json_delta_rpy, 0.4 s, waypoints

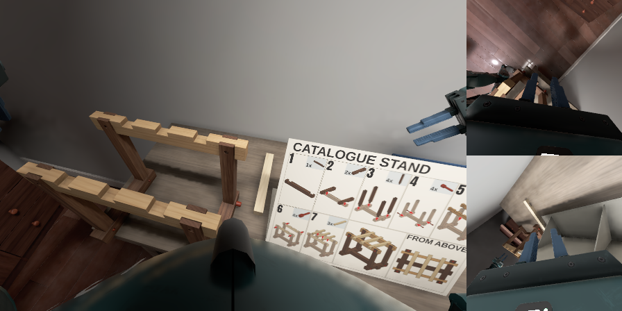R 453 -442 1041, 10 69 -72, -49 -59 -64, 27. L 399 444 1128, -6 25 -97, 97 25 0, 26. Base. Head 0 48. Camera 108 0 1350, 67 0 -74, 0 -100 0

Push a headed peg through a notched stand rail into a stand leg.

{"right": {"position": {"x": 32.6, "y": -76.0, "z": -47.6}, "rotation": {"roll": 1.1, "pitch": 15.5, "yaw": -26.7}}, "left": {"position": {"x": -0.2, "y": -0.2, "z": 0.2}}, "base": {"forward": -0.2, "left": -0.2, "turn_left": 0.0}, "head": {"pan": -0.1, "tilt": -0.1}}
